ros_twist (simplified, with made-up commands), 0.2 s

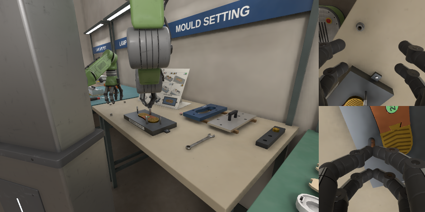R 479 -30 78, 0 -1 -100, -63 78 0, 0, tips 19 -4 146, 18 7 147, -18 7 147, -18 -5 147. L 480 200 100, 0 -1 -100, 100 2 0, 70, tips 18 43 147, 18 -43 147, -18 -43 147, -18 43 147. Base. Camera -314 -347 325, 91 29 -29, 29 -96 -3

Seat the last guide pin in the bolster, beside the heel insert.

right_twist: {linear: {x: 0.002, y: 0.003, z: 0.042}, angular: {x: 0.00, y: 0.00, z: 0.00}}
right_gripper: {position: 0.000}
right_thumb: {thumb_x: 0.000, thumb_y: 0.000, thumb_z: 0.000}
right_index: {index_x: 0.000, index_y: 0.000, index_z: 0.000}
right_middle: {middle_x: 0.000, middle_y: 0.000, middle_z: 0.000}
right_ring: {ring_x: 0.000, ring_y: 0.000, ring_z: 0.000}
left_twist: {linear: {x: 0.002, y: 0.000, z: -0.001}, angular: {x: 0.00, y: 0.00, z: 0.00}}
left_gripper: {position: 0.070}
left_thumb: {thumb_x: 0.000, thumb_y: 0.000, thumb_z: 0.000}
left_index: {index_x: 0.000, index_y: 0.000, index_z: 0.000}
left_middle: {middle_x: 0.000, middle_y: 0.000, middle_z: 0.000}
left_ring: {ring_x: 0.000, ring_y: 0.000, ring_z: 0.000}
cmd_vel: {linear: {x: 0.000, y: 0.000}, angular: {z: 0.00}}
